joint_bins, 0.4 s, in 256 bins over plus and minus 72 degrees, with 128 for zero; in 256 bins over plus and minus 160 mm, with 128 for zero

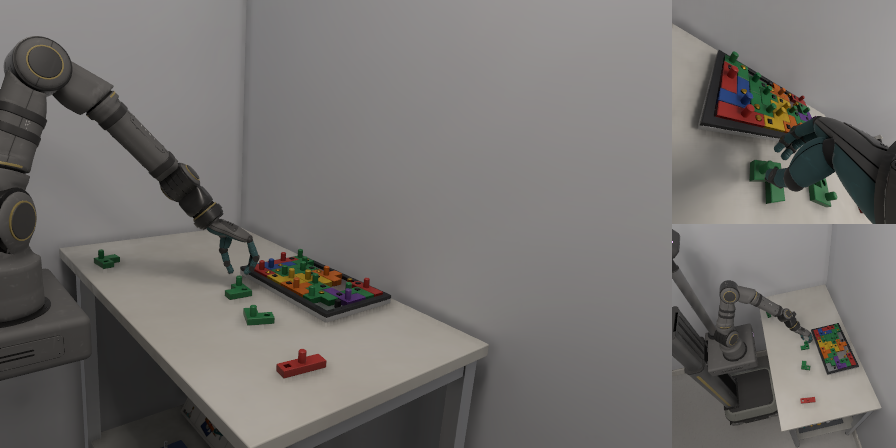R joints -46 20 -45 124 -54 19 95, 489 -42 52, 6 -5 -100, 76 -64 8, 22, tips 12 22 105, 20 57 105, 5 57 106. Torso joints 524. Base. Camera -58 -972 435, 64 73 -25, 76 -64 7

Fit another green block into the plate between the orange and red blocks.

125 137 125 129 125 121 137 13 128 135 128 128 121 128 128 121 128 128 128 128 128
